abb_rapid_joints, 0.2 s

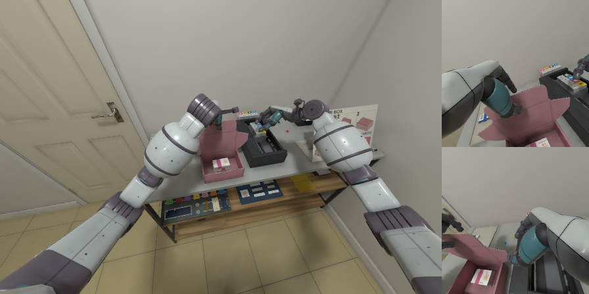R joints 49 39 -22 91 78 -63 27, 775 -204 239, -10 73 -68, 99 12 -2, 28, tips 22 25 153, 22 91 154, 8 54 93. L joints 53 18 -37 114 6 -91 57, 738 11 280, 30 -20 -93, -94 -20 -26, 19, tips 22 -30 153, 22 -85 155, 9 -54 93. Torso joints 539. Base. Head 0 45. Camera 148 0 699, 71 0 -70, 0 -100 0
T_ROB_R: MoveAbsJ [49.0,38.9,-21.6,90.9,78.2,-63.1,27.1], vmax, fine, tool0;
T_ROB_R: g_MoveTo 27.8;
T_ROB_R: Set_thumb [21.6,24.6,153.4];
T_ROB_R: Set_index [22.0,91.1,154.5];
T_ROB_R: Set_middle [8.5,54.4,93.1];
T_ROB_L: MoveAbsJ [52.9,17.7,-37.2,114.2,6.3,-90.6,56.8], vmax, fine, tool0;
T_ROB_L: g_MoveTo 19.0;
T_ROB_L: Set_thumb [21.6,-30.4,153.4];
T_ROB_L: Set_index [22.5,-85.3,154.7];
T_ROB_L: Set_middle [8.5,-54.2,93.0];
Set_torso [538.7];
Set_base [0.0,0.0,0.0];
Set_head [-0.1,44.7];

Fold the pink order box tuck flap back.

T_ROB_R: MoveAbsJ [49.0,38.8,-21.6,90.8,78.2,-63.1,27.0], vmax, fine, tool0;
T_ROB_R: g_MoveTo 27.6;
T_ROB_R: Set_thumb [21.5,24.8,153.4];
T_ROB_R: Set_index [21.0,91.2,154.7];
T_ROB_R: Set_middle [8.4,53.7,93.1];
T_ROB_L: MoveAbsJ [51.8,17.9,-37.4,113.7,5.6,-89.1,57.0], vmax, fine, tool0;
T_ROB_L: g_MoveTo 13.2;
T_ROB_L: Set_thumb [21.6,-34.4,153.4];
T_ROB_L: Set_index [23.5,-80.3,154.7];
T_ROB_L: Set_middle [9.2,-54.3,92.5];
Set_base [0.0,-0.1,0.0];
